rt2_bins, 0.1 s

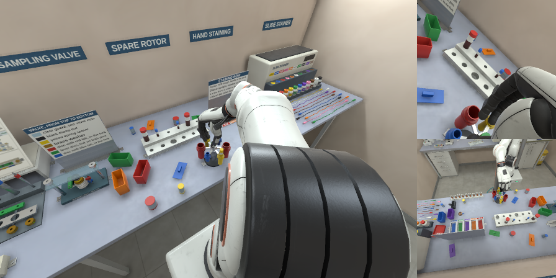R 445 -163 185, -1 0 -100, 97 24 -1, 32, tips 31 40 177, 30 92 178, 6 95 178, -14 57 94, -31 55 84. Base. Head -32 45. Camera 10 113 702, 60 -37 -70, -52 -85 0

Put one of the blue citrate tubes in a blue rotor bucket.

0 144 136 125 127 128 133 196 128 128 128 128 128 128 128 128 128 128 128 128 128 128 128 128 128 128 128 128
